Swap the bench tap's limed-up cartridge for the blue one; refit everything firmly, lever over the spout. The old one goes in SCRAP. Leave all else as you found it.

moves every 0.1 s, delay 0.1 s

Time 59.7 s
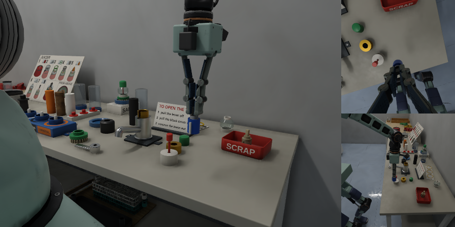C515 R512533391500600499582499442008e501421314

R471493546501499500500
R471493545501498501500
R471494546
R472495545500499500500
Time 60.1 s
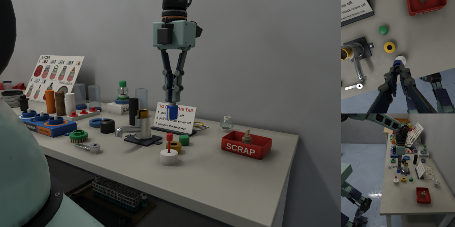C515 R501530409500600499583500444008e501427328

R471494545
R470494545501498500500
R471496546
R473499544501499500500
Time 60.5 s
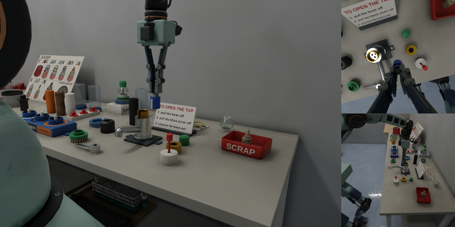C515 R487527431500600499584500446008e497436345

R475502539501499500500
R482506528501499499500
R490508516
R496506507
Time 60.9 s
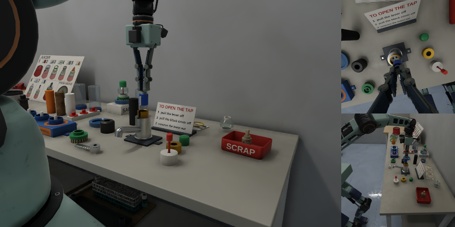C515 R478529446500600499585499447008e489447359

hold
hold
hold
R501504502500499501500
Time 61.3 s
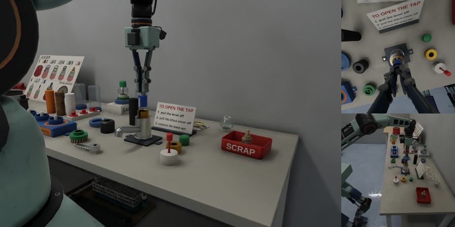C515 R477530447500600500585500447008e488449361

R502509503
R501511503
R500509501
R500508500
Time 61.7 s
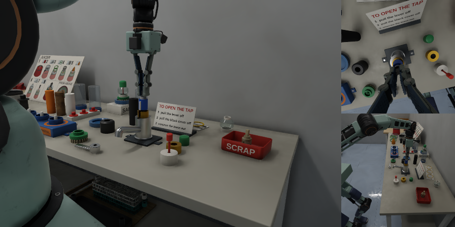C515 R478533448499600499585500448008e489451362

R500508499
hold
hold
hold
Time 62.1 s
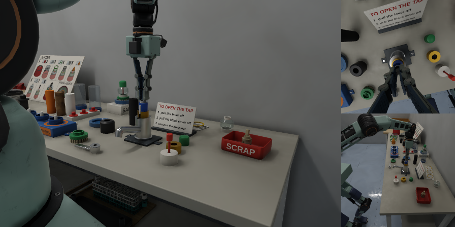C515 R478536447499600499585500448008e489451362

hold
R500503501
R500507500
R500508500
R501507500
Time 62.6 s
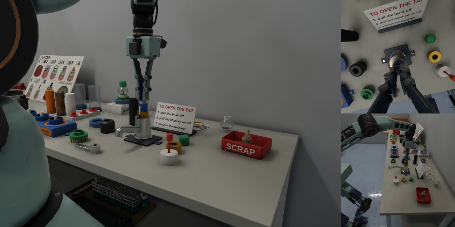C515 R478537447499600500585500448008e489452362

R501507500
R500507500
hold
hold
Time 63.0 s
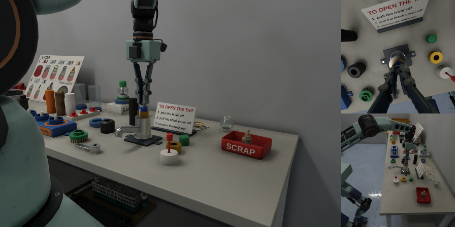C515 R478539447499600500585500448008e490453363

R501503501
R501501500500500500523
hold
R500501500
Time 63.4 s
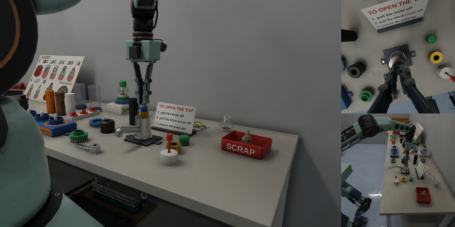C515 R478539447499600500585500448009e490453363

hold
hold
hold
R500498500
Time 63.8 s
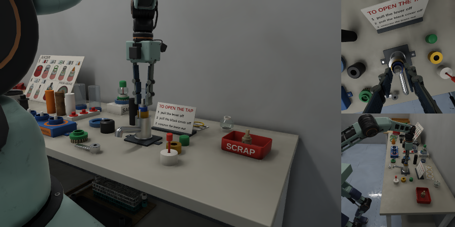C515 R478540447499600500585500448032e490453363

R500491500500497500500
R501483499500493500500
R506481494500491500500
R513483487500490500500
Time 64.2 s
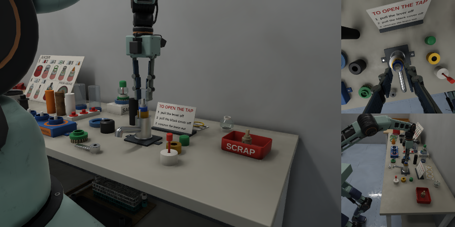C515 R478536447500600500588500452032e490451362

R524491477500491500500
R533500468500493500500
R537510464500494500500e528486470
R534518466500495500532
